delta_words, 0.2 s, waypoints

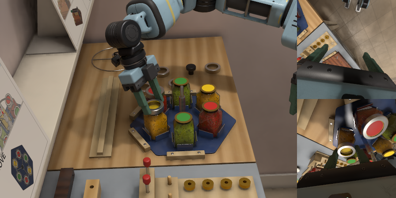R -33 700 986, 31 93 -20, 55 0 84, 53. L 303 553 695, 0 100 0, 67 0 -74, 110. Base. Camera 805, -4 57 82, 100 6 0

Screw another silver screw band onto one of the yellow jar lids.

R right 1 down 7 away 2 cw 26 close 9 L left 1 tipaway 0 B500500500
